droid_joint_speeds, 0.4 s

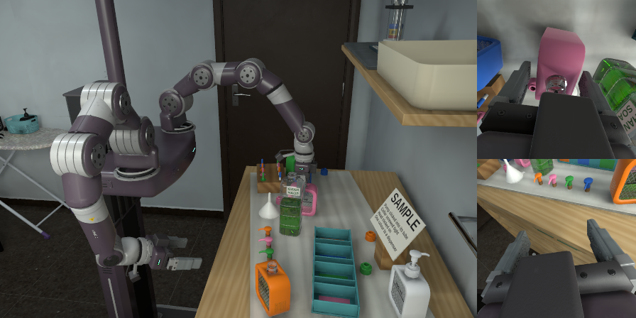R joints 89 42 62 91 -121 -57 -14, 224 -274 100, 71 58 -40, 63 -78 -1, 94. L joints -7 52 22 70 0 36 0, 535 130 103, 0 0 -100, -12 -99 0, 80. Torso joints 844. Base. Camera 518 -1069 742, -16 90 -40, 99 17 -3

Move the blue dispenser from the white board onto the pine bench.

[-0.01, 0.00, 0.00, 0.00, 0.01, 0.00, 0.00, 0.00, 0.04, -0.34, -0.07, 0.16, 0.00, 0.25, 0.39, 0.15, 0.000, 0.000, 0.000, 0.000]
